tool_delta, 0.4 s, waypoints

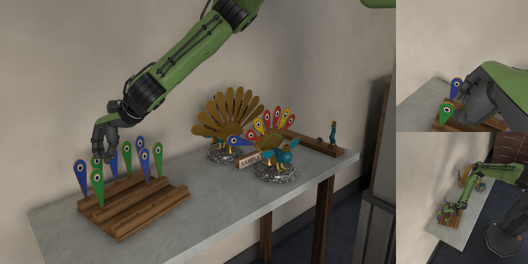R -261 336 720, -28 95 -12, -70 -12 70, 17, tips 15 31 124, 23 63 126, 6 63 125, -10 40 66. Base. Camera 1317, -2 37 93, 100 6 0

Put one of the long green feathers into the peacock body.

R515514519501508499499t500500500i500500500m500500500r500500500 B500500500
